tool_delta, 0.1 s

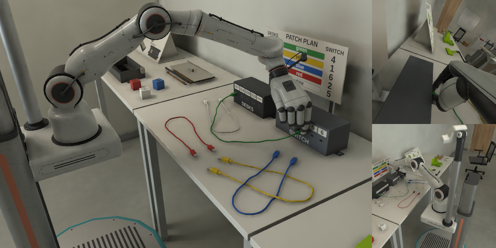R 355 599 1049, 17 99 1, 19 -2 -98, 0, tips 15 52 175, 23 80 178, 10 64 88, -14 61 79, -31 59 72. Base. Camera 663, -3 47 88, 100 7 0

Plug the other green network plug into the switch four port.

R500499501500500500501t510527490i506471487m500501501r500500500l501500500 B500500500
